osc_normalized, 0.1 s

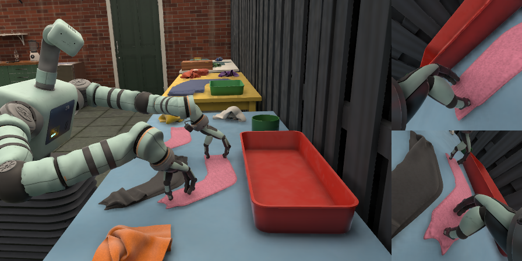R 618 -313 20, 0 0 -100, 74 68 0, 42, tips 12 12 104, 17 66 105, 3 67 105. L 720 -35 20, 0 -1 -100, -99 -14 0, 46, tips 13 -10 105, 18 -68 105, 4 -69 105. Base. Camera 729 -1076 425, -7 96 -29, 100 6 -4

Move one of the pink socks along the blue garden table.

[0.001, -0.001, -0.007, 0.000, 0.000, 0.000, -0.04, 0.000, 0.000, 0.000, 0.000, 0.000, 0.000, 0.000, 0.000, 0.000, 0.001, 0.000, -0.013, 0.000, 0.000, 0.000, -0.13, 0.000, 0.000, 0.000, 0.000, 0.000, 0.000, 0.000, 0.000, 0.000, 0.000, 0.000, 0.000]
